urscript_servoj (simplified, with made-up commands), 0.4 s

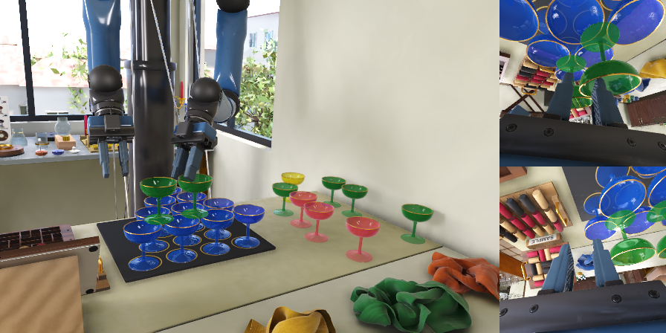R joints 15 -17 129 3 -79 -6, 432 -296 843, 54 -8 -84, 15 99 0, 28. L joints -40 12 95 6 -71 -29, 488 -160 831, 38 -45 -81, 89 41 19, 28. Torso joints 638. Base. Camera 1281 -541 1070, -79 56 -24, 57 82 4
right: servoj([0.2609, -0.2900, 2.2492, 0.0587, -1.3853, -0.1011])
right: rq_move(178)
left: servoj([-0.7033, 0.2022, 1.6638, 0.1075, -1.2421, -0.4998])
left: rq_move(179)
set_torso([0.638])
set_base([0.000, 0.000, 0.0000])

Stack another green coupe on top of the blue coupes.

right: rq_move(177)
left: servoj([-0.7026, 0.2030, 1.6766, 0.1069, -1.2567, -0.4990])
